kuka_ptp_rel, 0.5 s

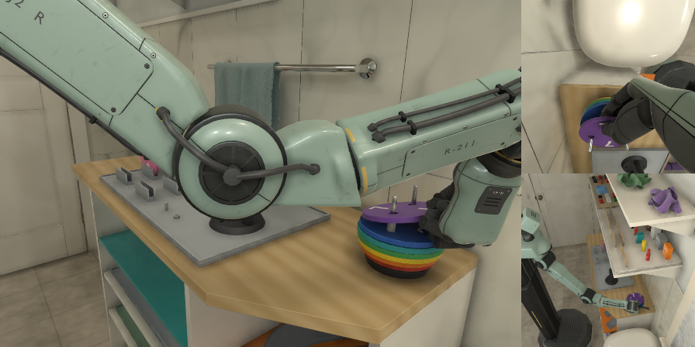R joints 22 42 66 33 -110 105, 733 -90 121, 34 86 -38, -26 -31 -92, 3, tips 16 47 147, 29 67 150, 9 71 152, -13 52 68. Torso joints 579. Base. Camera 225 -427 345, 45 84 -29, 88 -47 1

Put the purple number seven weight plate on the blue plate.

PTP_REL {A1 -7.88, A2 1.46, A3 3.39, A4 -21.17, A5 -2.65, A6 -0.58}
GRIP(7.1)
SET_thumb({thumb_x -6.8, thumb_y -30.8, thumb_z 12.1})
SET_index({index_x 0.7, index_y 19.4, index_z 7.1})
SET_middle({middle_x -1.0, middle_y 23.9, middle_z 11.9})
